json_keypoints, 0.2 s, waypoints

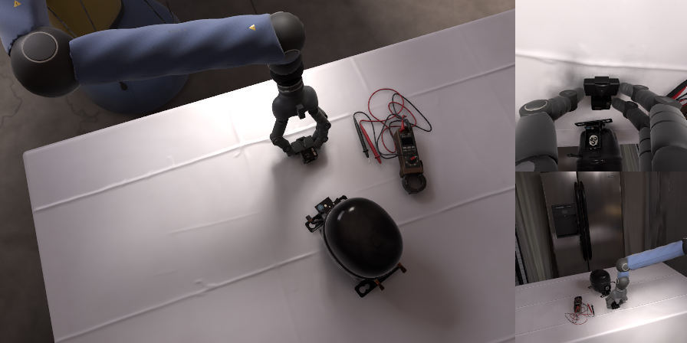R 963 -331 788, 40 -26 -88, 66 75 8, 52, tips 0 -40 177, 15 39 178, -15 30 178. Camera 1042 -761 1827, -14 28 -95, 89 45 0
{"arm": {"points": [914.6, -300.3, 893.6, 939.0, -357.9, 785.0, 986.2, -304.1, 790.8], "thumb": [0.0, -39.6, 176.9], "index": [15.2, 39.5, 178.3], "middle": [-15.2, 30.1, 178.2]}}

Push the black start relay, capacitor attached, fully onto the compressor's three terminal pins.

{"arm": {"points": [914.7, -300.4, 893.0, 945.0, -351.2, 785.2, 980.3, -311.0, 789.6], "thumb": [0.0, -12.1, 167.9], "index": [15.2, 17.2, 172.8], "middle": [-15.2, 15.5, 172.6]}}
